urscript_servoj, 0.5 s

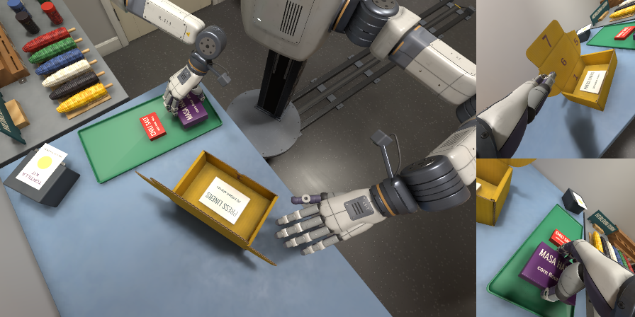R joints 99 35 -109 135 57 -98 129, 426 -131 850, 0 0 -100, 89 -46 0, 81, tips 16 1 125, 21 97 126, 4 96 125, -13 96 122, -28 94 107. L joints 94 75 -81 99 106 -57 -18, 566 338 994, 13 -11 -99, -76 63 -17, 30, tips 56 -104 75, 27 -143 97, 4 -153 102, -17 -145 97, -40 -123 85. Torso joints 589. Base. Camera 736 211 1537, -33 -15 -93, -53 85 5
servoj([1.7360, 0.6080, -1.9055, 2.3564, 0.9907, -1.7087, 2.2475]) # right
rq_move(41) # right
set_thumb([0.016, 0.001, 0.125]) # right
set_index([0.021, 0.097, 0.126]) # right
set_middle([0.004, 0.096, 0.125]) # right
set_ring([-0.013, 0.096, 0.122]) # right
set_little([-0.028, 0.094, 0.107]) # right
servoj([1.6342, 1.3033, -1.4126, 1.7251, 1.8491, -0.9994, -0.3060]) # left
rq_move(177) # left
set_thumb([0.056, -0.104, 0.075]) # left
set_index([0.027, -0.143, 0.097]) # left
set_middle([0.004, -0.153, 0.102]) # left
set_ring([-0.017, -0.145, 0.097]) # left
set_little([-0.040, -0.123, 0.085]) # left
set_torso([0.589])
set_base([0.000, 0.000, 0.0000])

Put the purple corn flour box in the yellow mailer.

servoj([1.8914, 0.7307, -1.8243, 2.2512, 1.0941, -1.4865, 1.7473]) # right
rq_move(81) # right
set_thumb([0.015, 0.012, 0.125]) # right
set_index([0.021, 0.093, 0.127]) # right
set_middle([0.004, 0.093, 0.125]) # right
set_ring([-0.012, 0.092, 0.122]) # right
servoj([1.6395, 1.3020, -1.4099, 1.7231, 1.8504, -1.0067, -0.3042]) # left
rq_move(178) # left
set_thumb([0.055, -0.104, 0.075]) # left
set_middle([0.004, -0.152, 0.103]) # left
set_ring([-0.017, -0.145, 0.098]) # left
set_torso([0.586])
set_base([0.000, 0.000, 0.0004])
